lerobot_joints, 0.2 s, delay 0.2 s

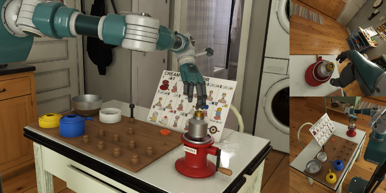R joints 67 77 -76 85 61 -108 137, 413 -561 1030, 0 0 -100, -66 -75 0, 64, tips 14 7 124, 24 87 126, 6 85 126, -10 41 61, -22 40 55. Torso joints 815. Camera -517 -962 1329, 80 53 -27, 56 -83 2
{"j1.pos": 66.6, "j2.pos": 76.5, "j3.pos": -76.0, "j4.pos": 84.6, "j5.pos": 60.8, "j6.pos": -108.5, "j7.pos": 137.2, "grip.pos": 67, "thumb_x.pos": 14.1, "thumb_y.pos": 6.7, "thumb_z.pos": 124.4, "index_x.pos": 24.1, "index_y.pos": 86.5, "index_z.pos": 125.8, "middle_x.pos": 5.7, "middle_y.pos": 85.5, "middle_z.pos": 125.7, "ring_x.pos": -10.3, "ring_y.pos": 40.8, "ring_z.pos": 61.5, "little_x.pos": -21.6, "little_y.pos": 39.7, "little_z.pos": 55.5, "t1.pos": 815.4}

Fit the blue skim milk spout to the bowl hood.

{"j1.pos": 69.6, "j2.pos": 76.6, "j3.pos": -81.2, "j4.pos": 104.4, "j5.pos": 61.5, "j6.pos": -111.1, "j7.pos": 143.2, "grip.pos": 100, "thumb_x.pos": 14.6, "thumb_y.pos": -12.2, "thumb_z.pos": 123.3, "index_x.pos": 24.1, "index_y.pos": 105.5, "index_z.pos": 124.8, "middle_x.pos": 6.7, "middle_y.pos": 106.3, "middle_z.pos": 125.6, "ring_x.pos": -10.3, "ring_y.pos": 41.0, "ring_z.pos": 65.3, "little_x.pos": -21.4, "little_y.pos": 39.4, "little_z.pos": 58.4, "t1.pos": 813.2}
